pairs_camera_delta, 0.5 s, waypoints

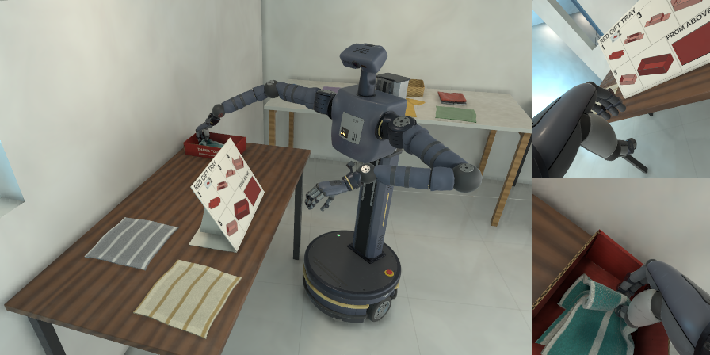R -355 -198 2110, 1 87 50, -94 -16 29, 6, tips 9 38 123, 21 56 125, 4 60 126, -13 54 123, -27 54 109. L 186 105 1394, -41 81 41, 91 30 30, 47, tips 15 -16 125, 21 -78 126, 4 -78 126, -13 -78 122, -28 -81 110. Base. Camera 1703, -1 -87 -50

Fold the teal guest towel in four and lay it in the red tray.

R: position x=-1 y=-25 z=-14 rotation rx=+1.3 ry=-1.8 rz=+3.1 grip=-5 thumb thumb_x=+9 thumb_y=+27 thumb_z=-12 index index_x=-1 index_y=-14 index_z=-6 middle middle_x=+1 middle_y=-9 middle_z=-5 ring ring_x=+0 ring_y=-2 ring_z=-1 little little_x=+0 little_y=+0 little_z=+0 | L: position x=+1 y=+0 z=-1 grip=-1 thumb thumb_x=+0 thumb_y=+0 thumb_z=+0 index index_x=+0 index_y=+0 index_z=+0 middle middle_x=+0 middle_y=+0 middle_z=+0 ring ring_x=+0 ring_y=+0 ring_z=+0 little little_x=+0 little_y=+0 little_z=+0 | base forward=+0 left=+0 turn_left=+0.0
